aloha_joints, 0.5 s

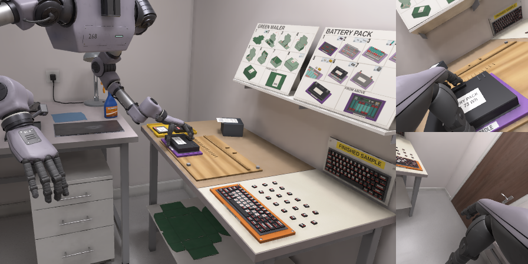R joints -31 73 116 36 -39 43, 419 -479 215, 0 0 -100, 100 0 0, 96, tips 15 -12 123, 26 105 124, 5 106 125, -16 106 122, -40 102 103. L joints -48 -2 105 -67 -40 109, 184 342 45, 24 11 -97, -49 -85 -22, 96, tips 15 16 121, 26 -107 124, 5 -111 123, -17 -111 120, -41 -106 100. Torso joints 636. Base. Camera 1080 -854 593, -53 79 -32, 82 57 6
[-0.845, -0.028, 1.830, -1.173, -0.706, 1.897, 1.00, 0.015, 0.016, 0.121, 0.026, -0.107, 0.124, 0.005, -0.111, 0.123, -0.017, -0.111, 0.120, -0.041, -0.106, 0.100, -0.537, 1.275, 2.027, 0.620, -0.673, 0.743, 1.00, 0.015, -0.012, 0.123, 0.026, 0.105, 0.124, 0.005, 0.106, 0.125, -0.016, 0.106, 0.122, -0.040, 0.102, 0.103, 0.636, 0.000, 0.000, 0.000]

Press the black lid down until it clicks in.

[-0.869, -0.041, 1.902, -1.132, -0.721, 1.827, 1.00, 0.016, 0.016, 0.120, 0.026, -0.111, 0.122, 0.005, -0.110, 0.123, -0.017, -0.111, 0.119, -0.040, -0.106, 0.100, -0.536, 1.275, 2.027, 0.621, -0.673, 0.742, 1.00, 0.015, -0.012, 0.123, 0.026, 0.105, 0.124, 0.005, 0.106, 0.125, -0.016, 0.106, 0.122, -0.040, 0.102, 0.103, 0.636, 0.000, 0.000, 0.000]
